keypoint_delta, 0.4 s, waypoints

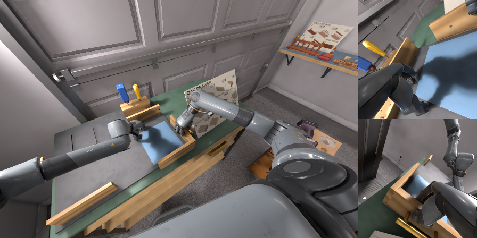R 32 567 399, 0 100 0, -82 -1 -58, 11, tips 17 33 123, 25 61 125, 6 61 124, -14 61 121. L -239 605 411, -8 100 2, -18 0 -98, 60, tips 17 -8 124, 27 -85 125, 6 -85 125, -16 -85 121. Base. Camera 633, 0 75 66, 100 0 0

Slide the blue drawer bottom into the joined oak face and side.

R500500500491500494509500507t507543475i498471486m500486493r501493497 L502501500501500505499500496t500499500i500500500m500500500r500500500 B500500500
